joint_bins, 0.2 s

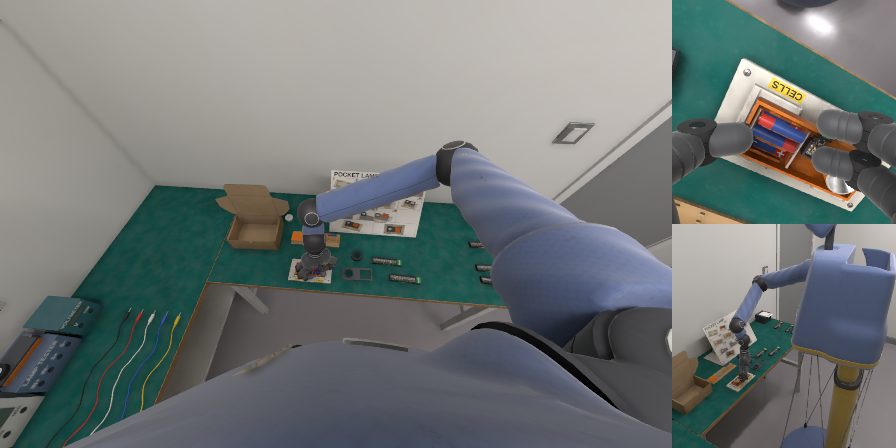R joints 69 18 -109 109 -70 -27 75, 507 36 43, -1 2 -100, -26 97 2, 44, tips 0 -34 159, 15 32 160, -15 33 160. Torso joints 890. Base. Head -5 55. Camera 129 -11 935, 57 -5 -82, -9 -100 0

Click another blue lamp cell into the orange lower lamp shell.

127 129 129 130 127 126 174 74 128 128 128 128 128 128 128 128 128 127 128 128 128 128 128
